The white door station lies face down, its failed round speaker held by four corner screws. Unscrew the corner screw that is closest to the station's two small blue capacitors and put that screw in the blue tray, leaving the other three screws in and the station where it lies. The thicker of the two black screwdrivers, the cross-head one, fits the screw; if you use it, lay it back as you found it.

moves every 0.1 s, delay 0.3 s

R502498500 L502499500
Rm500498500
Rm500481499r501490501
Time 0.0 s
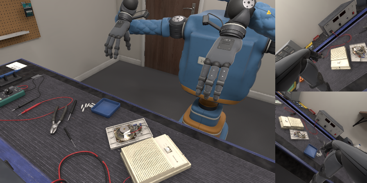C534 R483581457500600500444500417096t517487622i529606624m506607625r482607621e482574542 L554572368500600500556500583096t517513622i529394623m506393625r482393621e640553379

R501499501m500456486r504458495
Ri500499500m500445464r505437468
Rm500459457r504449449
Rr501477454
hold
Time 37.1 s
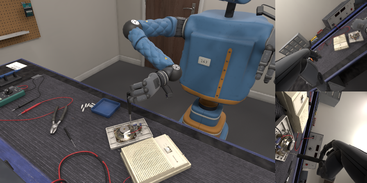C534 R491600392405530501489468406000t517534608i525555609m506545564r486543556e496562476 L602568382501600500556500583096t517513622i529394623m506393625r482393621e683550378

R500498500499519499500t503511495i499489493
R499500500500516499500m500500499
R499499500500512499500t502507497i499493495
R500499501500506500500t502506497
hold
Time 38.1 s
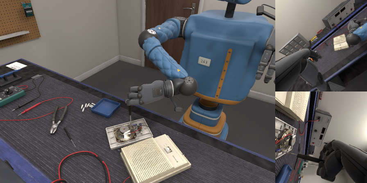C534 R492601392417532546445470422000t517533608i525555609m506545563r486543556e514568457 L602568382500600500556500583096t517513622i529394623m506393625r482393621e683550378

hold
hold
R501500502
R501501502
R501502502
R500501502
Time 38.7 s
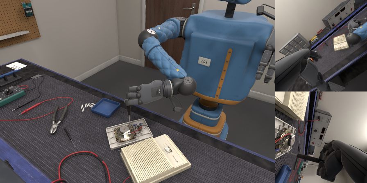C534 R491601392417532546445470422000t517533608i525555609m506545563r486543556e514568458 L602568382500600500556500583096t517513622i529394623m506393625r482393621e683550378

R500501502
R500501502
R500501502
R500502502
R500502502
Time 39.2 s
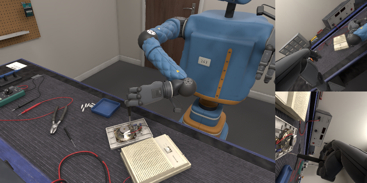C534 R491602392417532546445470422000t517533608i525555609m506545563r486543556e514568458 L602568382500600500556500583096t517513622i529394623m506393625r482393621e683550378

R500502502t502508497i499492495m500500501
R500502502t502510496i499491494
Rt503511495i499490493
Rt504512494i499488492
R500501502500500499500t504514494i499487492
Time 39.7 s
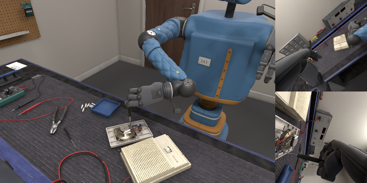C534 R491603393417532546445470422000t517533608i525555609m506545563r486543556e514569458 L602568382500600500556500583096t517513622i529394623m506393625r482393621e683550378

Rt504514493i499487491
hold
R500501501500498500500
R500501502500495500500
R500501502500492501500
R500501502500489501500e488493510
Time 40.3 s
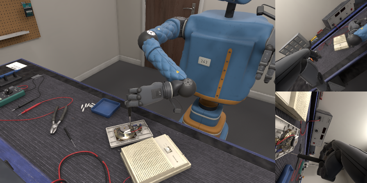C534 R491603393417533546445470422000t517534608i525555609m506545564r486543556e513569458 L602568382500600500556500583096t517513622i529394623m506393625r482393621e683550378

R500501502500485501500
R500501503500483501500
R500501503499482501500
R500501503499482501500
R500501503500482501500
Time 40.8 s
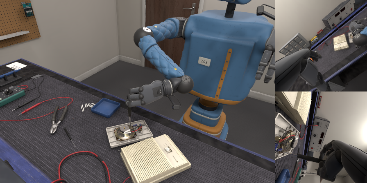C534 R491603392410531530460469414000t516534608i525555609m506545564r486543556e508566462 L602568382500600500556500583096t517513622i529394623m506393625r482393621e683550378

R500501502500482501500e483492521
R500501502500482502500
R501501503500482502500
R501501503500482501500
R500501502500481501500e485493525
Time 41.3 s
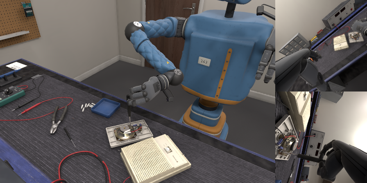C534 R491603392404529499491467406000t517534607i525555609m506545564r486543556e498562473 L602568382500600500556500583096t517513622i529394623m506393625r482393621e683550378

R500501502500481501500
R500501503500482501500e485505527
R500501503500482501500
R500501502499481501500
R500500502499481501500
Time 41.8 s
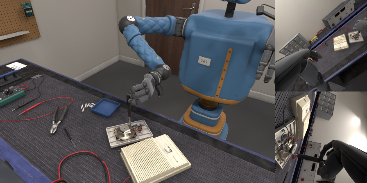C534 R491603391409526467524467409000t517535607i525556610m506545564r486543556e490559486 L602568383500600500556500583096t517513622i529394623m506393625r482393621e684550378

R500500502500481502500
R500500502500481502500
R500500502500481501500
R500500502499481501500
R500500502499482501500
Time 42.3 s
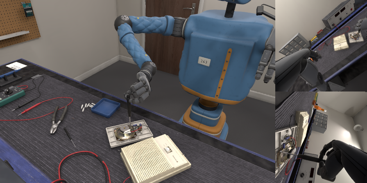C534 R492603391425523438553467422000t517535607i525556610m506545564r486543556e483561501 L602568383500600500556500583096t517513622i529394623m506393625r482393621e683550378

R499500502500483502500t505513495i499485489
R500500502500484502500e498514510
R499500502500486501500
R499501502500487501500
R499501501500488501500
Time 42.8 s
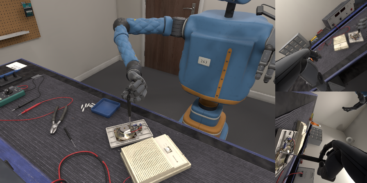C534 R492603390446521418575467442000t516535607i525556610m506545564r486543556e480568513 L602568383500600500556500583096t517513622i529394623m506393625r482393621e683550378

R500500501500486501500
R501500501500483501500
R501501501500482502500
R500501501500482502500
R500501501500482502500
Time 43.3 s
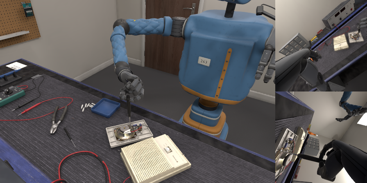C534 R492603390470519406589469465000t517535607i525556610m506545564r486543556e480568513 L602568383501600500556500583096t517513622i529394623m506393625r482393621e683550378

R500501501500482502500
R500501500500481502500
R500501500500481502500
R500501501500482502500
R500501501500482502500
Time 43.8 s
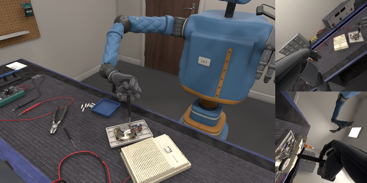C534 R493603390502518402596472497000t517535607i525556610m506545564r486543556e483562502 L602568383501600500556500583096t517513622i529394623m506393625r482393621e683550378

R501501501500487501500
R502501501500494501500
hold
hold
hold
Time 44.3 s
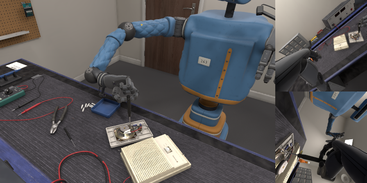C534 R493603390532518407593474527000t517535607i525556610m506545564r486543556e488567487 L602568382501600500556500583096t517513622i529394623m506393625r482393621e683550378

R501498500
R501496500
R501493500
R502491501499501500500t505512495i499484487
R502492501499506500500
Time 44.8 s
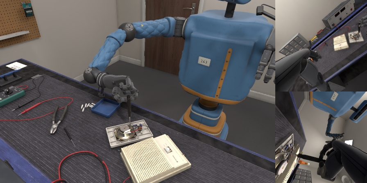C534 R493603390533518407593475528000t517535607i525556610m506545564r486543556e489567486 L602568383501600500556500583096t517513622i529394623m506393625r482393621e683550378

R502495501500512499500t504508497i499488490m500500499
R502497502500516499500t503507498i499490492
R503497502500518499500t503509497i499489492
R503496502500520499500t503511496i499488491
R503496501500523499500t503512495i499487490
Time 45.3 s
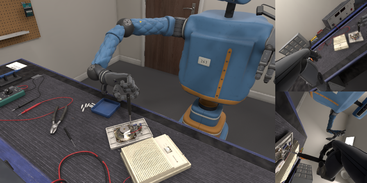C534 R493601390521518404595474516000t518534608i525555609m506545563r486543556e486563492 L602568383501600500556500583096t517513622i529394623m506393625r482393621e683550378

R502497501500525498500t503513494i499486489
R502498501501525498500
R502499502501519499500
R502499502500513499500e498520510
R502498501500511499500t503511495i499487490
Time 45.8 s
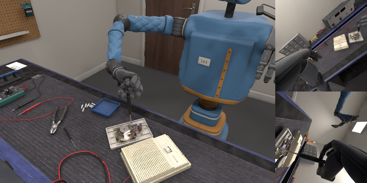C534 R492600390480518404593471475000t518534608i525555609m506545563r486543556e481562509 L602568383501600500556500583096t517513622i529394623m506393625r482393621e683550378

R502498501500511500500t502507497i499491493
R503499501500510500500t502506498i499492495
R503497500499510499500
R502497499500514499500
R501499500501517500500e502480483
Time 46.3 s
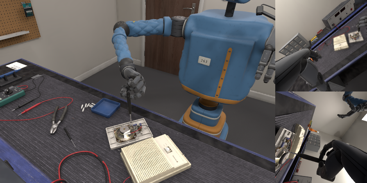C534 R492600390457520412583470453000t518534608i525555609m506545563r486543556e480572517 L602568383501600500556500583096t517513622i529394623m506393625r482393621e684550378

R501499500501517500500t502507497i499491494
R501499500500521499500t502509496i499490493m500500501
R502498499500527498500t502510496i499489492e510489462
R502500499501531497500t503512495i499488491
R502499499501532498500t503513494i499487490
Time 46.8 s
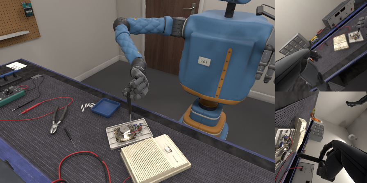C534 R492599390435521427566469432000t518534608i525555609m506545563r486543556e481566511 L602568382501600500556500583096t517513622i529394623m506393625r482393621e683550378

R502501500501531498500t503514494i499486490e521501451
R502500499500530498500
R501499499500530498500
R501500499500529497500
R501499499500526498500e529505463
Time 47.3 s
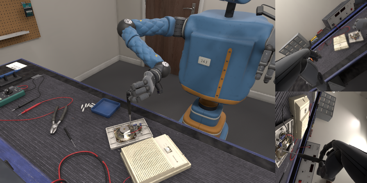C534 R491600391407525473518469407000t517534608i525555609m506545564r486543556e488563488 L602568382501600500556500583096t517513622i529394623m506393625r482393621e683550378

R501499499500524498500
R501499499499523498500
R500501500500521498500
R500500500500518499500t503511495i499488492e524506480
R500500500500515499500t502507497i499491494m500500499
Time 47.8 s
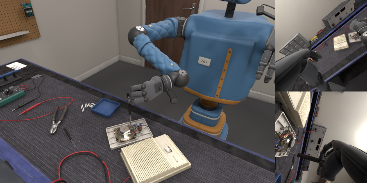C534 R492601392407529521470470410000t517534608i525555609m506545564r486543556e502567468 L602568382501600500556500583096t517513622i529394623m506393625r482393621e683550378

R500499501500510499500t502506498i499492495
hold
R499498502499501500500
hold
R500499501
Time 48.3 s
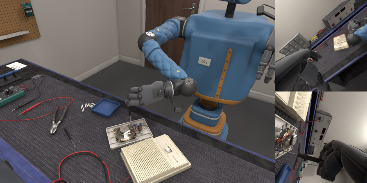C534 R492602392417531546445471421000t517534608i525555609m506545563r486543556e513571458 L602568382500600500556500583096t517513622i529394623m506393625r482393621e683550378

R500499501
R498499502
R498498502
hold
R500499501
R500500501
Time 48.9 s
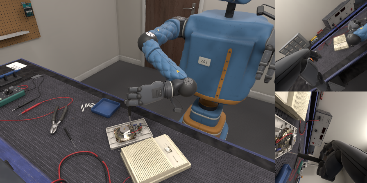C534 R491602392417531546445471422000t517534608i525555609m506545563r486543556e513571458 L602568382500600500556500583096t517513622i529394623m506393625r482393621e683550378

R500501502
R500501502
R500501502
R501502502
R501502502
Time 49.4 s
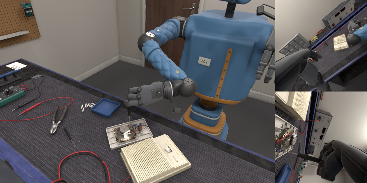C534 R491602392417531546445471422000t517534608i525555609m506545563r486543556e513571458 L602568382500600500556500583096t517513622i529394623m506393625r482393621e683550378

R500502502t502507497
R500502502t502508496i499491493
Rt502510496i499489493
Rt503511495i499488492
Rt503512494i499487491
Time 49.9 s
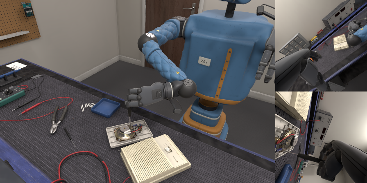C534 R491603393417531546445470422000t517534608i525555609m506545563r486543556e513572458 L602568382500600500556500583096t517513622i529394623m506393625r482393621e683550378

Rt504514494i499486490
R500500502501498500500
R500500502500496500500
R500501502500493501500
R500501502500490501500
R499500503500487501500
R499500503500484501500
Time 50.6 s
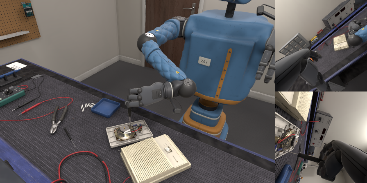C534 R492603393416531544448470420000t517534608i525555609m506545563r486543556e512572459 L602568382500600500556500583096t517513622i529394623m506393625r482393621e683550378

R500500503500482501500
R500500503499482501500e481492519
R500500502499482501500
R500500502500482502500
R500501503500482502500
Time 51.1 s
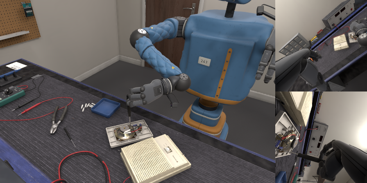C534 R491603392406529521471469410000t517534608i525555609m506545563r486543556e503569466 L602568382500600500556500583096t517513622i529394623m506393625r482393621e683550378

R500500503499482501500
R499500503500482501500e484493524
R499501502500482501500
R500500502499482501500
R500500503500481501500
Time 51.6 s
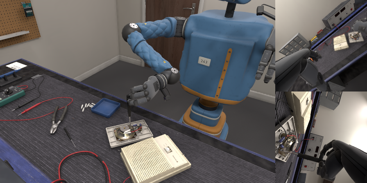C534 R491603392404526492499468405000t517535608i525556610m506545563r486543556e494566478 L602568382500600500556500583096t517513622i529394623m506393625r482393621e683550378

R500501502500481502500e488496526
R500501502499482502500
R500500502499482501500
R499500503500481501500
R499500503500481501500
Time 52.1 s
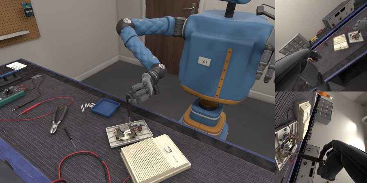C534 R491603391413523457535467412000t517535608i525556610m506545563r486543556e486563492 L602568383500600500556500583096t517513622i529394623m506393625r482393621e683550378

R499500502500481501500e494503521
R500500502500481502500
R500500502499481502500
R500500502499482501500
R499501502500483501500e498511511
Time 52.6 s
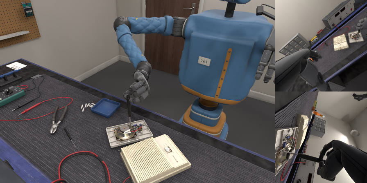C534 R492603391431520430563467429000t517535608i525556610m506545563r486543556e482564506 L602568383500600500556500583096t517513622i529394623m506393625r482393621e683550378

R499500501500484502500e499504505
R499500501500485502500
R499501501500485501500
R499500502500484501500
R500500502500483502500
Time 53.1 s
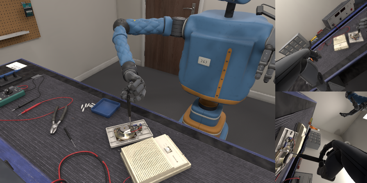C534 R492603390454518413581469451000t517535608i525556610m506545563r486543556e480568514 L602568383500600500556500583096t517513622i529394623m506393625r482393621e683550378

R500501501500482502500
R500501500500481502500
R500501501500481502500
R500501501500482502500
R499501501500482502500t504512495i499485488
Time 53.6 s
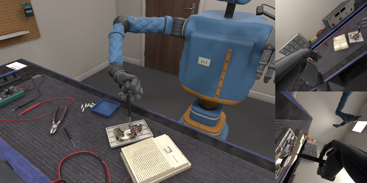C534 R492603390484515402594471480000t517535607i525556610m506545563r486543556e481563508 L602568383500600500556500583096t517513622i529394623m506393625r482393621e683551378

R499501501500482502500
R500501500500482502500
R500501500500483502500
R501501501500489501500
hold
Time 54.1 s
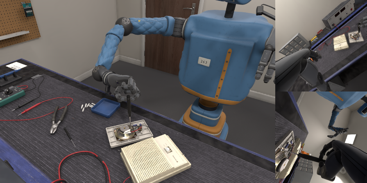C534 R493603390518515403596474513000t517535607i525556610m506545563r486543556e485563495 L602568383501600500556500583096t517513622i529394623m506393625r482393621e683551378

R501501502500499501500
hold
hold
R501498500
R501495500
